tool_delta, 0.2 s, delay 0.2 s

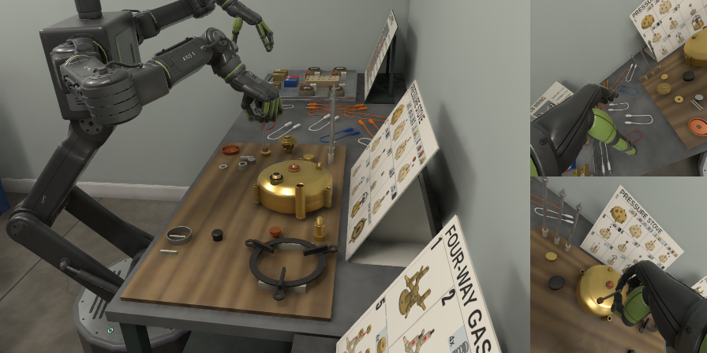R -21 402 1040, 3 100 -1, 98 -3 -20, 0, tips 18 36 106, 20 52 108, 7 45 63, -10 43 56, -22 42 51. L -62 299 1435, 0 100 0, -98 0 19, 96, tips 15 12 123, 21 -106 124, 4 -106 125, -13 -107 122, -28 -104 102. Base. Camera 601, -3 46 89, 100 5 0

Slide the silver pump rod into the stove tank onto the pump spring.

R424562496498500500500t501504498i500495498m500500500r500500500l501500500 L500500500500500500500 B500500500
